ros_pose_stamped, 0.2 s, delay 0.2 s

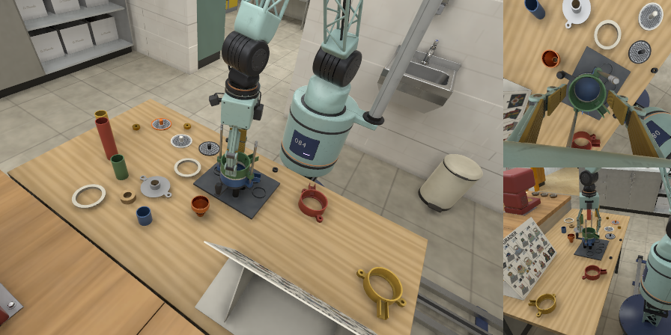R 562 -89 158, 0 1 -100, -93 -36 0, 107. Base. Camera 1131 256 774, -64 -32 -70, -54 83 11
pose: {position: {x: 0.5618, y: -0.0888, z: 0.1582}, orientation: {x: -0.824, y: 0.566, z: 0.003, w: 0.002}}
gripper: {position: 0.1071}
base: {forward: 0.0000, left: 0.0000, turn_left: 0.000}

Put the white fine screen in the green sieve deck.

pose: {position: {x: 0.5664, y: -0.1448, z: 0.1929}, orientation: {x: -0.824, y: 0.567, z: 0.004, w: 0.002}}
base: {forward: 0.0000, left: -0.0001, turn_left: 0.000}
